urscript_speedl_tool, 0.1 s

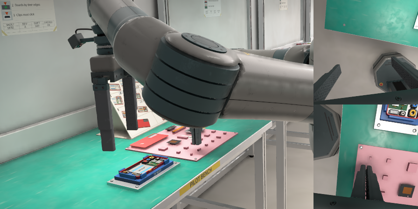R 107 428 1314, 0 100 -1, -82 0 57, 3. L -90 229 784, 0 100 0, 27 0 96, 128. Camera 476, -2 22 98, 100 7 0

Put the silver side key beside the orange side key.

speedl(in_tool([0.214, 0.029, -0.030, 0.00, 0.00, 0.00]), a=5) # right
rq_move(255) # right
speedl(in_tool([0.000, 0.000, 0.000, 0.00, 0.00, 0.00]), a=5) # left
rq_move(0) # left
